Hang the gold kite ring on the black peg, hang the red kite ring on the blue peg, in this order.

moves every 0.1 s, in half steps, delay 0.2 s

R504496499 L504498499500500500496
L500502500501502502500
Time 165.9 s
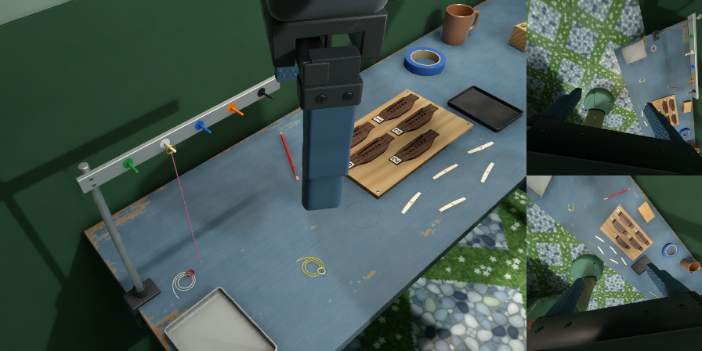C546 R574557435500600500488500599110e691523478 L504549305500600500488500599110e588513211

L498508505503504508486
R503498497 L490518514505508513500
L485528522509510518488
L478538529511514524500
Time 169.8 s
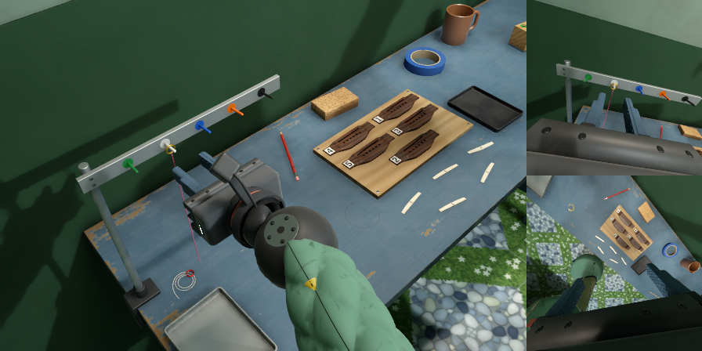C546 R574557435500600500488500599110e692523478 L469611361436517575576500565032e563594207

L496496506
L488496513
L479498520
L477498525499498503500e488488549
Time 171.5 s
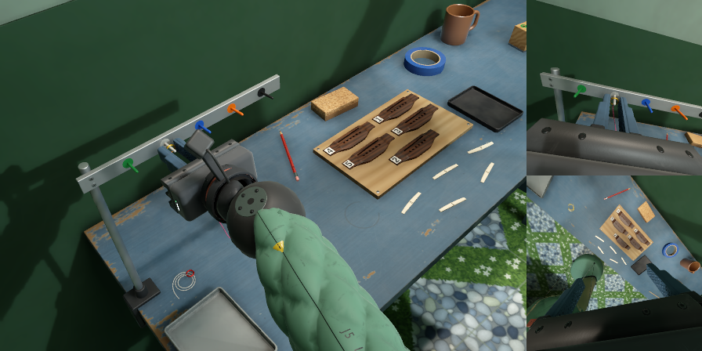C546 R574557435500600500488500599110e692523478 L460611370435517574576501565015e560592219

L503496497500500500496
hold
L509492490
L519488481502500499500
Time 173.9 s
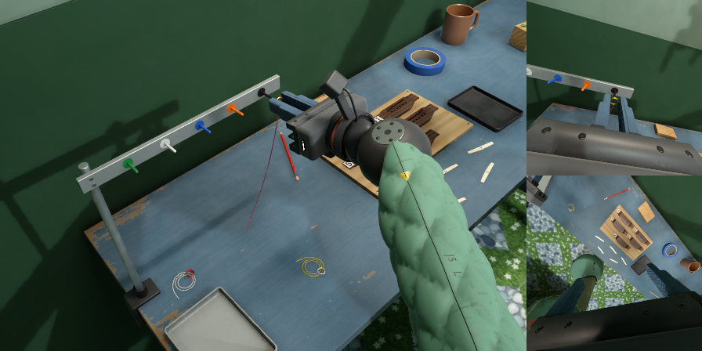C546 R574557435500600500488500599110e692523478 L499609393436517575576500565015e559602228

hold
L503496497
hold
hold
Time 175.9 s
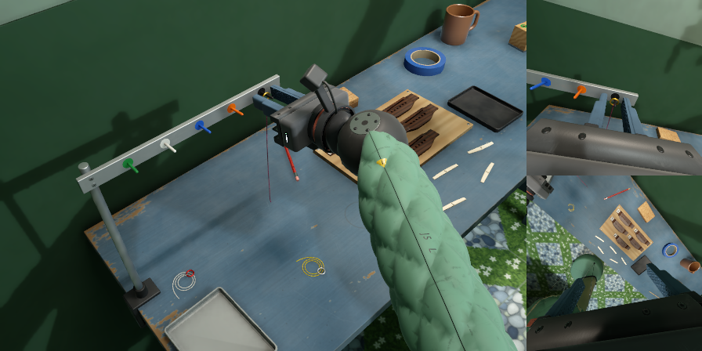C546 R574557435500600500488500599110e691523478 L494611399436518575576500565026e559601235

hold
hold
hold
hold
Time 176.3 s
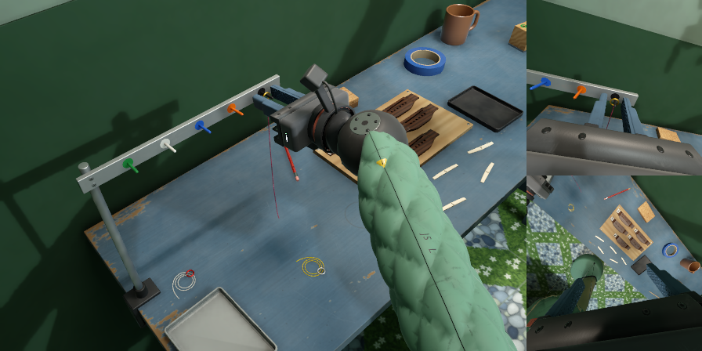C546 R574557435500600500488500599110e691523478 L494611399436518575576500565026e559601235

hold
hold
hold
hold
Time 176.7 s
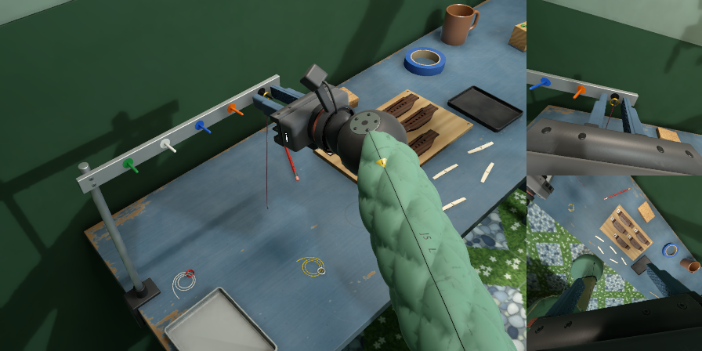C546 R574557435500600500488500599110e691523478 L494611399436518575576500565026e559601235

hold
hold
L512494487
L523492475
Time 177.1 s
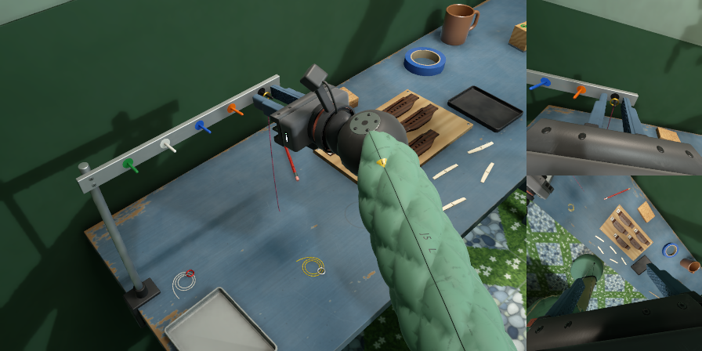C546 R574557435500600500488500599110e691523478 L494611399436518575576500565026e559601235

L530494460499498498500e501494474
L530502451496496495500
L511524454493490492500
L487550458491486486500
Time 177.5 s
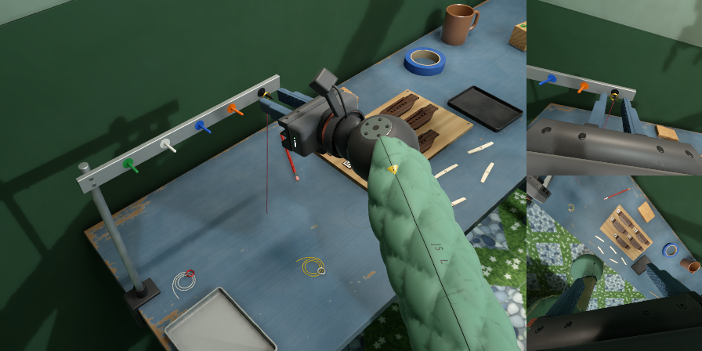C546 R574557435500600500488500599110e691523478 L497611395435518574575499566026e559601230

L463574466487482481500e498500518
L444590469486478477500e496496531
L439596471484478478500e495494540
L440598468483478476500e496498542
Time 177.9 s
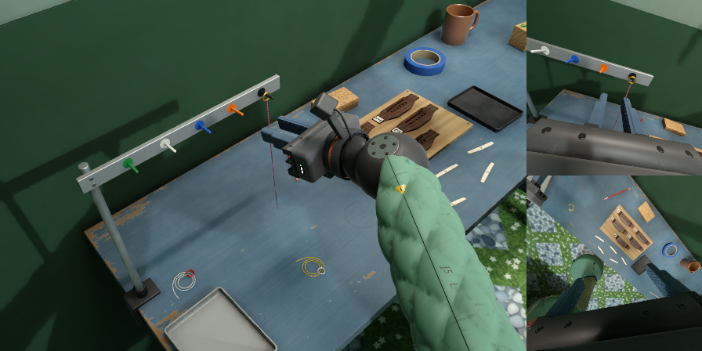C546 R574557435500600500488500599110e691523478 L495620386431529566569497573026e559600226

L441594464482478474500e496502548
L444594462480478473500e497506552
L445598458479480471500e497506556
L446598460481482471500e497514563
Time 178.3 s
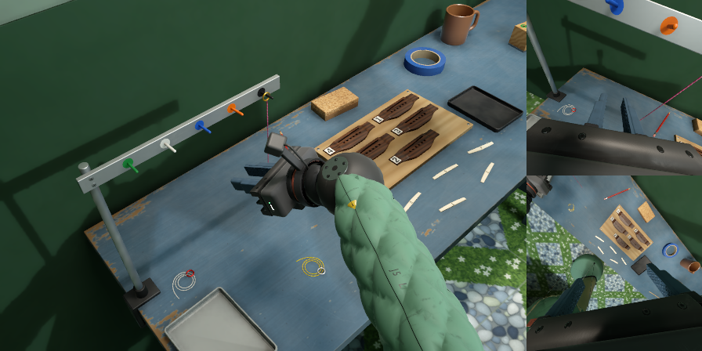C546 R574557435500600500488500599110e691523478 L482641381428548551556496583026e559599232

L444592461480484469500e500520566
L448592461480486469500e502532571
L453584464483490470500e504540573
L460572470486492473500e507544574
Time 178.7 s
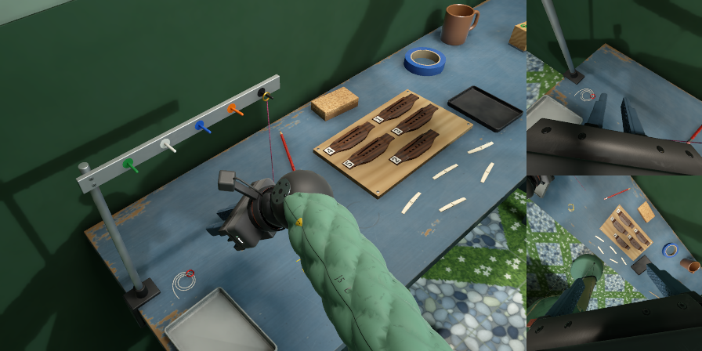C546 R574557435500600500488500599110e691523478 L469662373435569533544498590026e559601241

L470550476491494480500e507538563
L485532486493496487500e506530553
L493510492496498495500
L499502496
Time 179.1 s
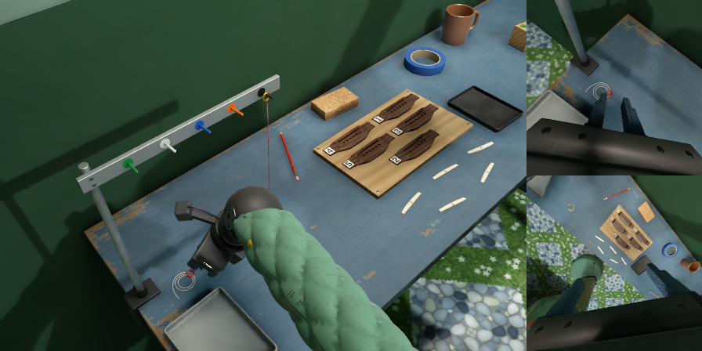C546 R574557435500600500488500599110e692523478 L460678367448583522538499592026e560607252

L499498496499500498500
hold
L501496497500500500500
L504496499
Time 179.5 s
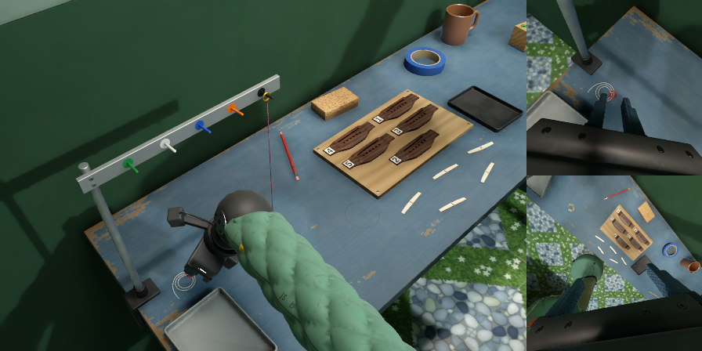C546 R574557435500600500488500599110e692523478 L459681366451585520537500593026e560608254

hold
hold
hold
L494506500500498500500
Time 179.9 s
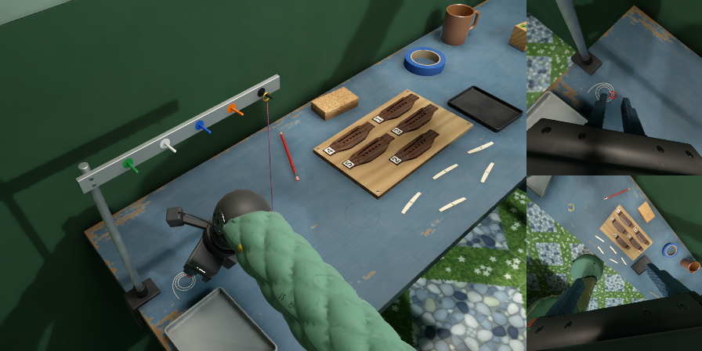C546 R574557435500600500488500599110e692523478 L459681366451585520537500593026e560608254

L484518503500496500500
L479530507500494500500
L481532507
L489528504
L497518499501498502500
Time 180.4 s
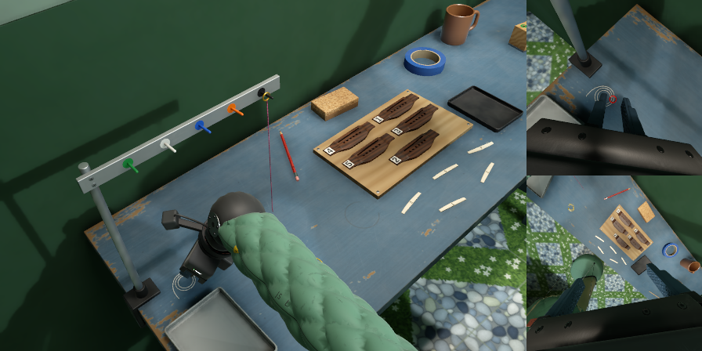C546 R574557435500600500488500599110e691523478 L456684367451585519535500594026e561611259

L503508497
hold
hold
L504498499500500500486
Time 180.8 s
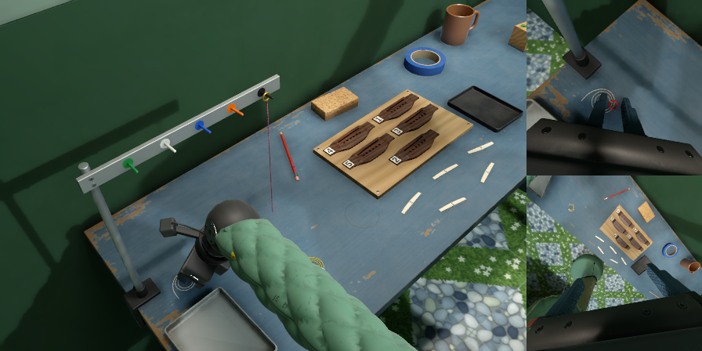C546 R574557435500600500488500599110e692523478 L454689368450585518534500594026e562615263

hold
hold
hold
hold
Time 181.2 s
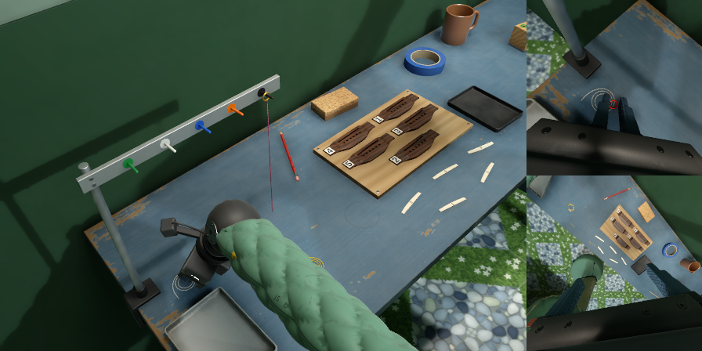C546 R574557435500600500488500599110e691523478 L454689368450585518534500594015e562615263

L501498497500500500496
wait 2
L501484497
L503468497503500501500e500490513
L506446498507504508500e495480487
L510432499512506517500e490476465
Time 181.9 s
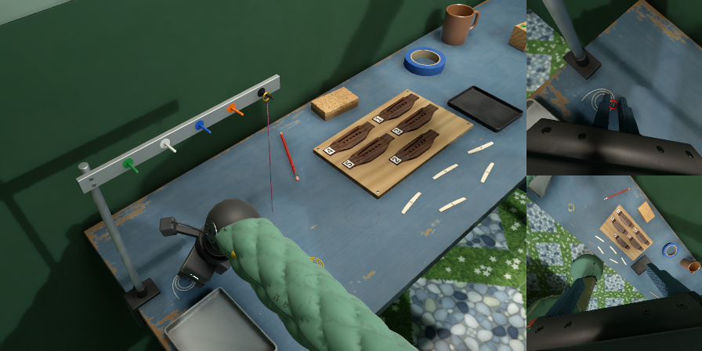C546 R574557435500600500488500599110e691523478 L454688368450585518534500594015e562615263

L515428499515508524500
L517428500518510528500
L520432502521512529500
L522434501521512531500
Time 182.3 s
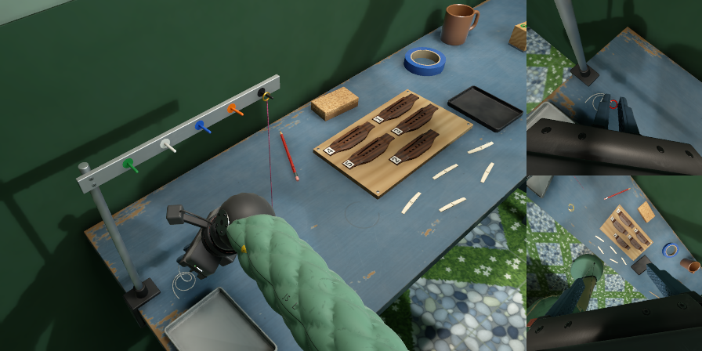C546 R574557435500600500488500599110e692523478 L455675368440575527538497592015e560608252

L526432501521512531500e503512444
L528432501521512531500e504518450
L527430499521512531500
L529430498521512531500
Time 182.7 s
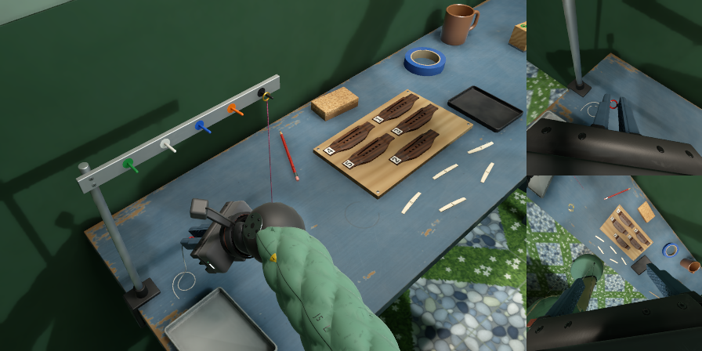C546 R574557435500600500488500599110e691523478 L460661368429556543547492588015e559607237

L529424498522512533500
L529424498522512533500e518570466
L529422498522512533500e519572474
L531420498521510531500e521576482
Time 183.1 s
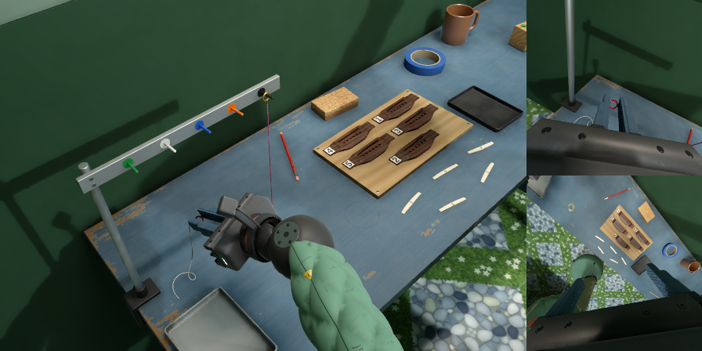C546 R574557435500600500488500599110e691524478 L465647368424533556556490582015e561615225

L533420497521510531500e525586487
L533416497522510533500e528592496
L535418496522512533500e530596506
L533420497522512533500e534602518
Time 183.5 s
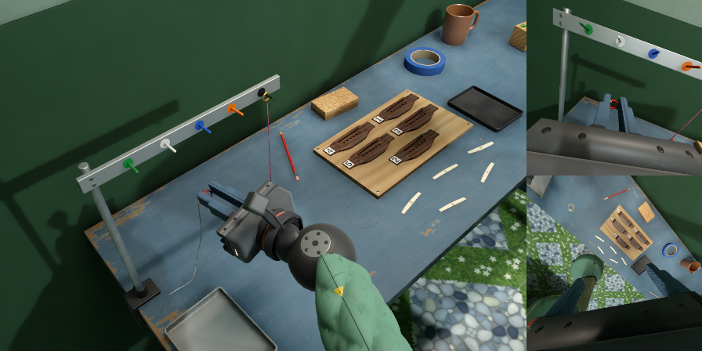C546 R574557435500600500488500599110e691523478 L472631368424508565564491576015e565628218

L529422498522510533500e538608535
L525428504522510533500
L516440509521508529500
L505458513517508524500
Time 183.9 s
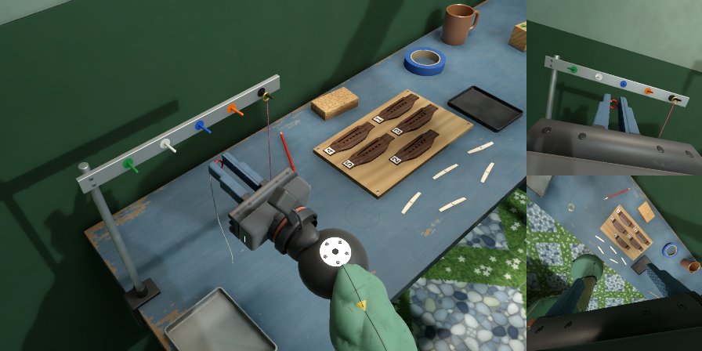C546 R574557435500600500488500599110e691524478 L478615368431481570572496570015e572646218

L497474516512506517500
L492488513508502510500
L493496509506500506500
L497496503503500503500
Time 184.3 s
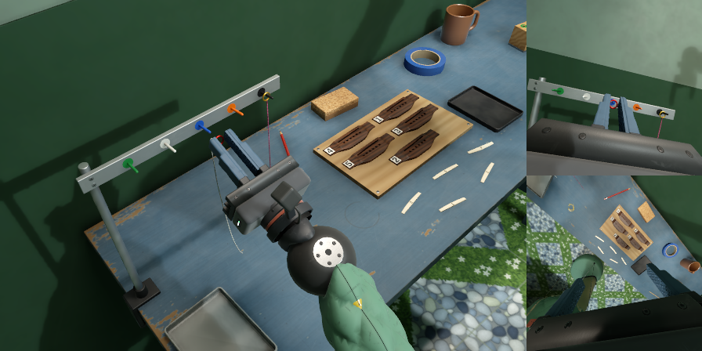C546 R574557435500600500488500599110e691523478 L478607371439465571576499565015e580665232

hold
hold
R503496497
hold
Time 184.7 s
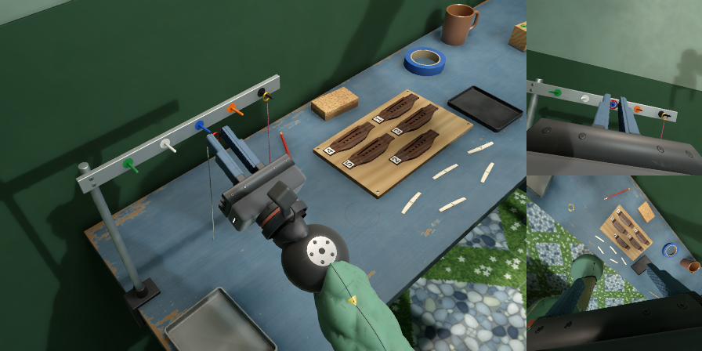C546 R574557435500600500488500599110e691523478 L477607372439462570576500565015e583670238

hold
hold
hold
hold
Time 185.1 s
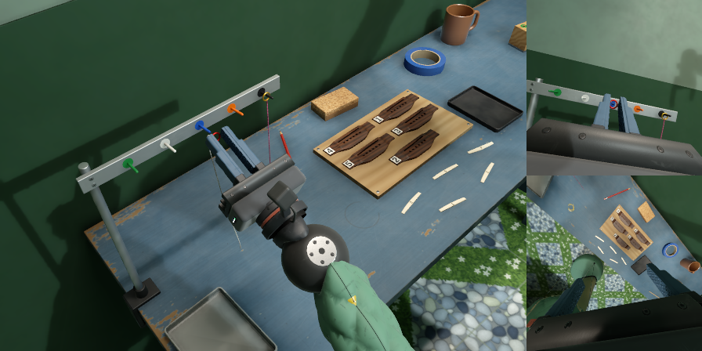C546 R574557435500600500488500599110e691523478 L477607372439462570576500565015e583670238

L503496497
hold
hold
hold
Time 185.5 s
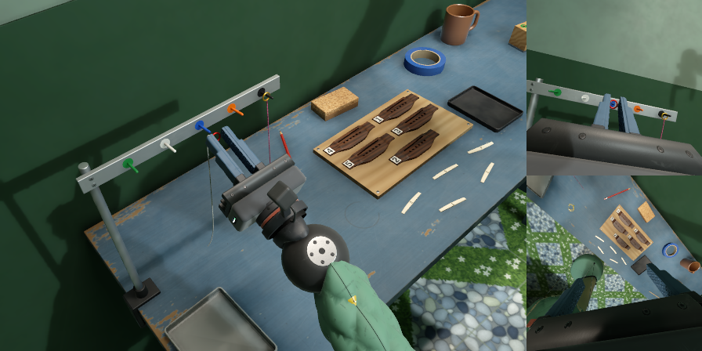C546 R574557435500600500488500599110e691523478 L477607372439462570576500565015e583670238

hold
hold
hold
hold
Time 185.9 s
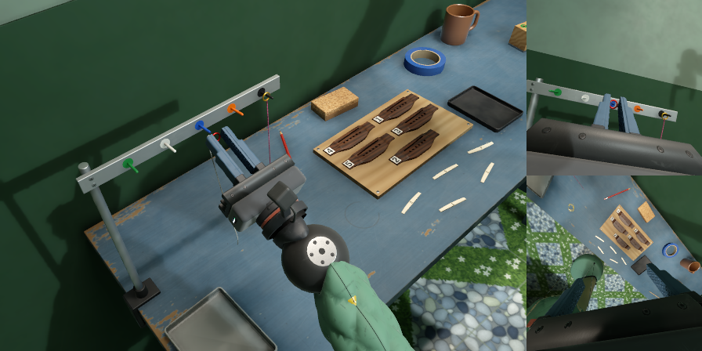C546 R574557435500600500488500599110e691523478 L477607372439462570576500565015e583670238

hold
hold
hold
hold
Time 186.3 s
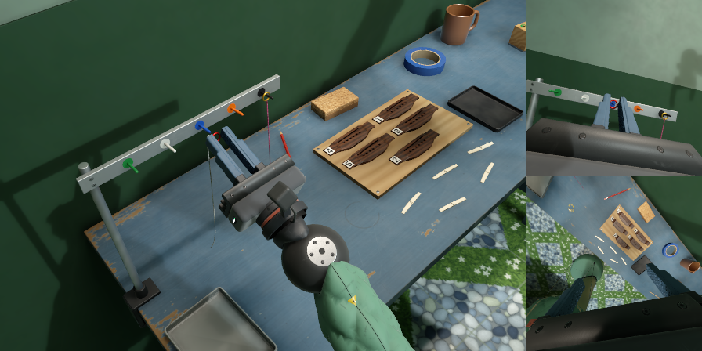C546 R574557435500600500488500599110e691523478 L477607372439462570576500565015e583670238

hold
hold
hold
hold
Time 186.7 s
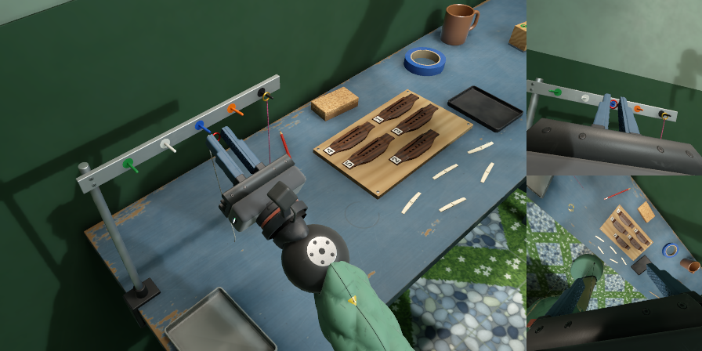C546 R574557435500600500488500599110e691523478 L477607372439462570576500565015e583670238

hold
hold
hold
hold
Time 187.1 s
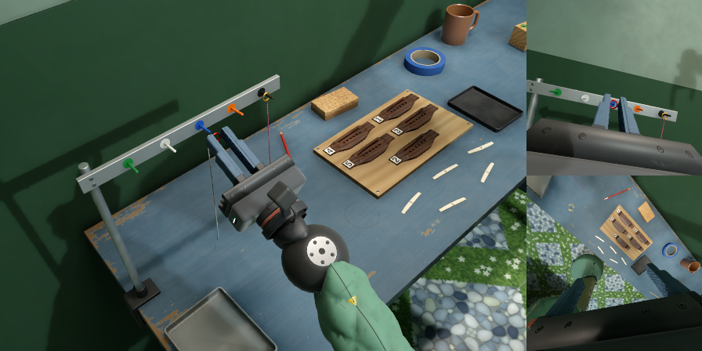C546 R574557435500600500488500599110e691523478 L477607372439462570576500565015e583670238

hold
hold
hold
hold
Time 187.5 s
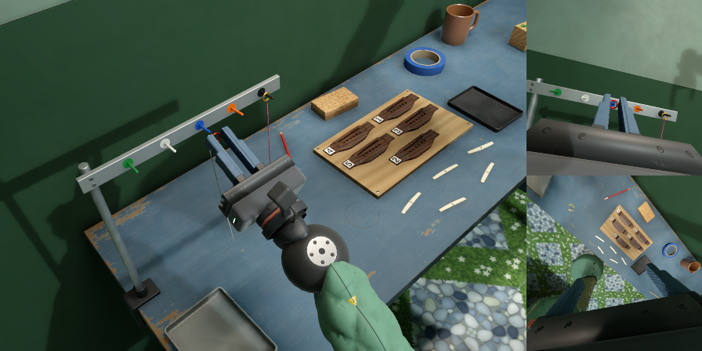C546 R574557435500600500488500599110e691523478 L477607372439462570576500565015e583670238

hold
hold
hold
hold
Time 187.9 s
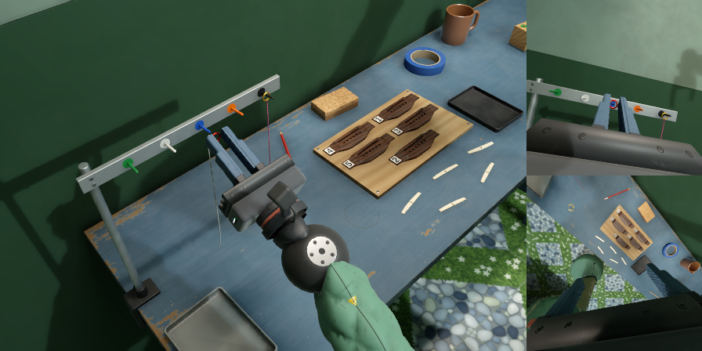C546 R574557435500600500488500599110e691523478 L477607372439462570576500565015e583670238

hold
hold
hold
hold
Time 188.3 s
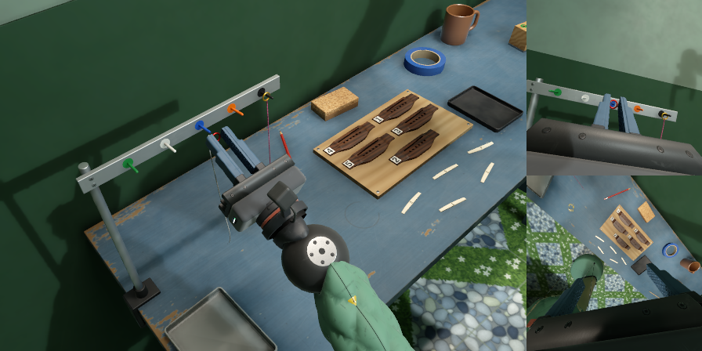C546 R574557435500600500488500599110e691523478 L477607372439462570576500565015e583670238

hold
hold
hold
hold
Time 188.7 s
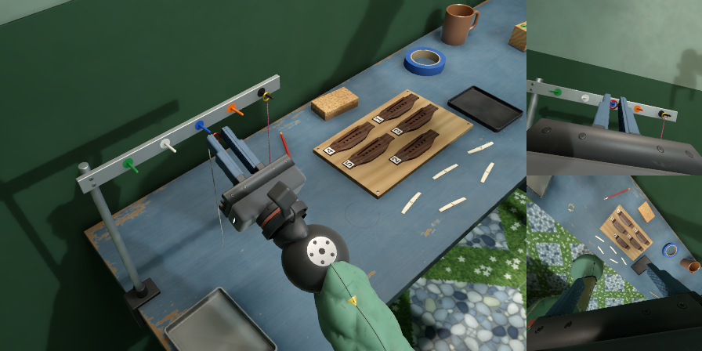C546 R574557435500600500488500599110e691523478 L477607372439462570576500565015e583670238

hold
hold
hold
hold
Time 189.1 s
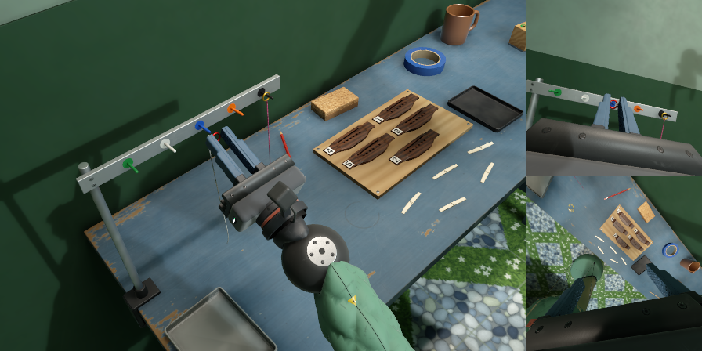C546 R574557435500600500488500599110e691523478 L477607372439462570576500565015e583670238

hold
hold
hold
hold
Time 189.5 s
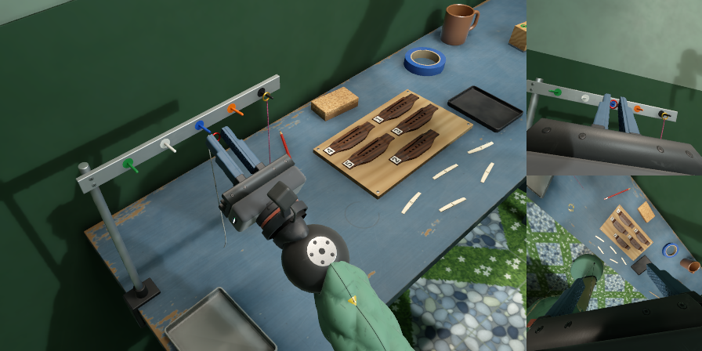C546 R574557435500600500488500599110e691523478 L477607372439462570576500565015e583670238

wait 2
L496498508
L490500519
L483500525
L483500523
L486502520
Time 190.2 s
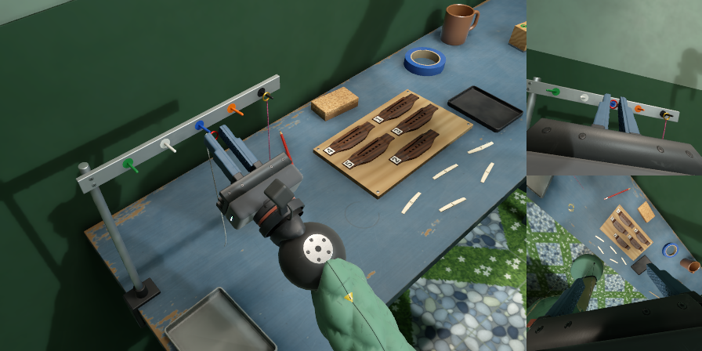C546 R574557435500600500488500599110e691523478 L476608374439462570576500565015e583670241

L490504514500500500511
L494500506
hold
hold
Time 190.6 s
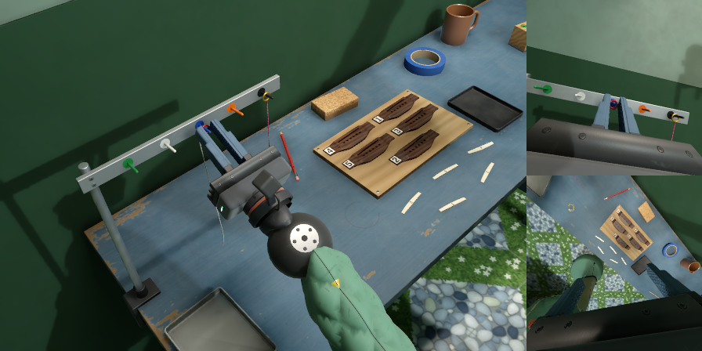C546 R574557435500600500488500599110e691523478 L472609379439462570576500565015e583670249

hold
hold
hold
hold
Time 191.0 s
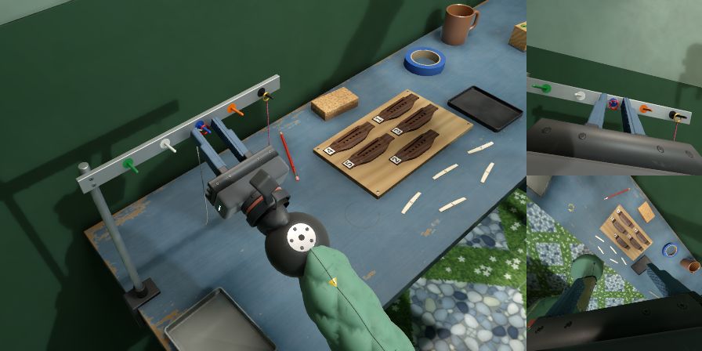C546 R574557435500600500488500599110e691523478 L472609379439463570576500565026e583670250

L503494497
hold
hold
hold
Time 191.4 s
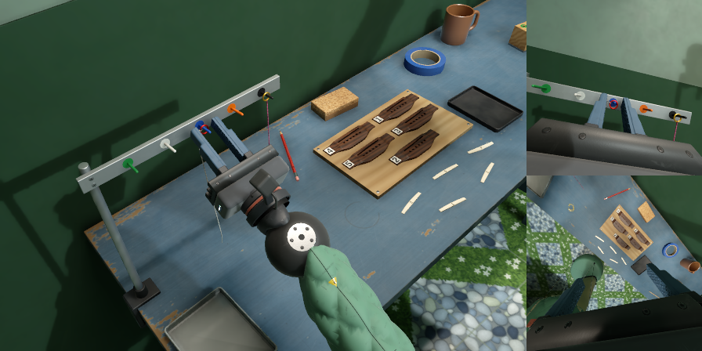C546 R574557435500600500488500599110e691523478 L472609379439463570576500565026e583670250

hold
hold
L512494487
L522492477
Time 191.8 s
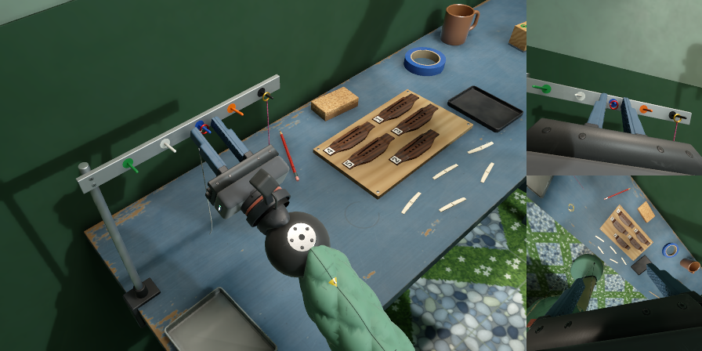C546 R574557435500600500488500599110e691523478 L472609379439463570576500565026e583670249

L532488463
L541486454501500502512
L550486444
L555486438500502500528e500492417
